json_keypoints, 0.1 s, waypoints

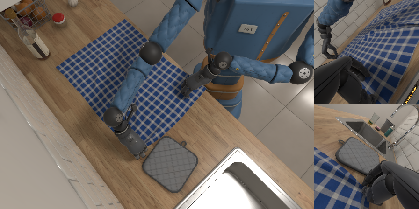R 589 -468 16, 2 2 -100, 72 69 3, 0, tips 18 46 119, 25 58 124, 6 59 123, -13 56 121. L 291 -250 16, 0 -1 -100, -47 88 -1, 44, tips 17 -16 123, 26 -76 125, 6 -77 124, -15 -77 121. Camera 784 -379 990, -38 -2 -92, -6 100 0
{"right": {"points": [586.8, -470.2, 135.7, 581.9, -474.5, 15.5, 596.3, -460.7, 16.1], "thumb": [17.8, 46.2, 119.2], "index": [24.5, 58.4, 123.9], "middle": [5.6, 59.4, 123.5], "ring": [-13.4, 56.0, 120.9]}, "left": {"points": [290.6, -249.0, 136.4, 275.9, -221.9, 16.1, 306.1, -278.6, 16.7], "thumb": [16.8, -16.0, 123.1], "index": [26.2, -76.4, 124.8], "middle": [5.6, -76.9, 124.5], "ring": [-15.3, -77.3, 121.1]}}

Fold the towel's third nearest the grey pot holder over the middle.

{"right": {"points": [587.8, -470.9, 139.0, 582.7, -475.4, 18.8, 597.1, -461.6, 19.3], "thumb": [22.0, 72.3, 104.1], "index": [22.5, 34.8, 113.6], "middle": [5.6, 48.5, 119.5], "ring": [-13.5, 55.1, 120.9]}, "left": {"points": [294.2, -247.2, 134.9, 279.1, -219.5, 14.6, 310.0, -277.4, 15.3], "thumb": [17.4, -15.4, 123.0], "index": [26.2, -77.5, 124.8], "middle": [5.6, -77.0, 124.6], "ring": [-15.8, -78.0, 121.1]}}
